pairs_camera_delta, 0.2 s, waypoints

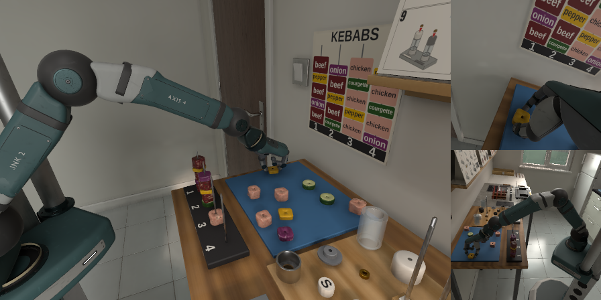R 153 56 759, 7 72 69, 100 -8 -2, 16, tips 15 25 124, 15 68 125, 7 43 69. Base. Camera 406, -9 -91 -41

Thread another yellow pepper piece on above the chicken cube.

position x=-16 y=-14 z=-25 rotation rx=+0.1 ry=+0.7 rz=+0.3 grip=-14 thumb thumb_x=+1 thumb_y=+5 thumb_z=-1 index index_x=+1 index_y=-6 index_z=-1 middle middle_x=+0 middle_y=+0 middle_z=-2 | base forward=+0 left=+0 turn_left=+0.0
